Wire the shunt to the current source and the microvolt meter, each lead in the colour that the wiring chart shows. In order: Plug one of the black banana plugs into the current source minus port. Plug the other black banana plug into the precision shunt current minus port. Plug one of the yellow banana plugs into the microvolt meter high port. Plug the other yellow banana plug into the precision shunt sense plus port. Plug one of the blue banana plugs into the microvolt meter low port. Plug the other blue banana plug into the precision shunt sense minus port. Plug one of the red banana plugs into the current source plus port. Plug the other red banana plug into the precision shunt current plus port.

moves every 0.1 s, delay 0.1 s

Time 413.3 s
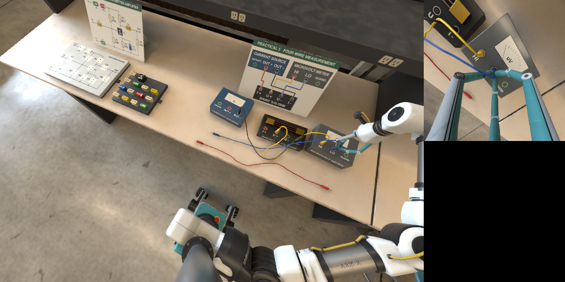C569 R650685312501600504599500490002t500494698i506504698m494505699e627623224

R499496499
R499496499
Rt500517493i481488490m522486489
Rt500514495i484490493m519488492
hold
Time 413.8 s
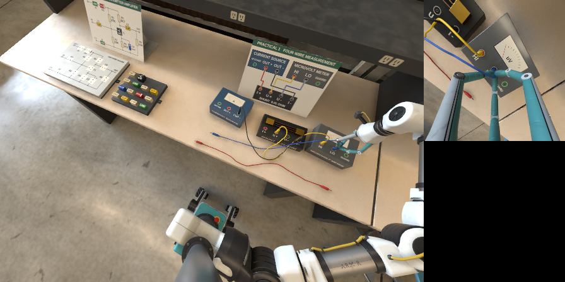C569 R649684311500600503599500490002t500493698i506504698m494505699e626622223

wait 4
R498497500
hold
hold
Rt500513495i486491493m517489492
Rt500506498i493495497m509494496
Rt500499500i501500500m500499499
Rt500497501i503501501m497501500
Rt500497500i503501500m497501499
Rm497501499
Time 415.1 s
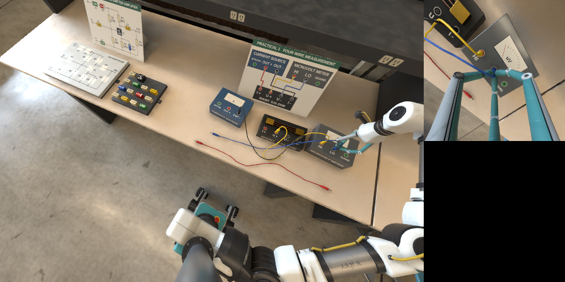C569 R649683312500600503599500490006t500491699i507505699m492505700e626622223

R498494499t500495500i505503500m495502500
R496485499t500491500i509505500m492505500
R489473500t500492500
R478464502m496502500
R463461504500501500500e492482504
